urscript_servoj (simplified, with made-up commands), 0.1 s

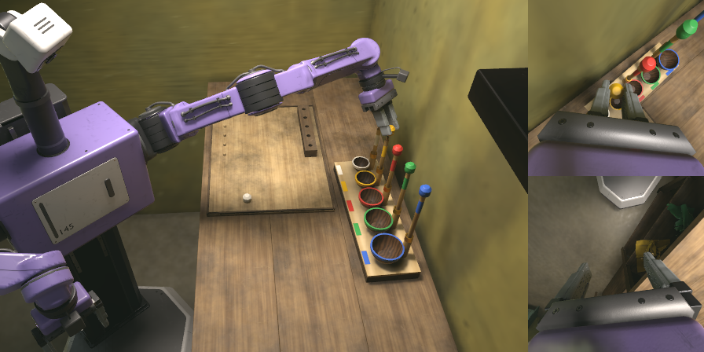R joints 158 40 38 133 -30 -76 81, 355 -161 182, 0 0 -100, 0 100 0, 94. L joints 125 28 -82 65 116 -97 119, 428 744 250, 57 2 -82, 4 -100 0, 25. Torso joints 695. Base. Camera 930 -194 1058, -52 49 -70, 68 73 0
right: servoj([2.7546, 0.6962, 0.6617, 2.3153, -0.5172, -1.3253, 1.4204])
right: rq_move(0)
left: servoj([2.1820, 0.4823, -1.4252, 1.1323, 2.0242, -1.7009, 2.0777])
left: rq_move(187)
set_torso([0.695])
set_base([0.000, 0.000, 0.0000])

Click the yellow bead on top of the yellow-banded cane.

right: servoj([2.7542, 0.6954, 0.6622, 2.3148, -0.5169, -1.3252, 1.4205])
left: servoj([2.1662, 0.4850, -1.4102, 1.1562, 2.0295, -1.6824, 2.0422])
left: rq_move(255)
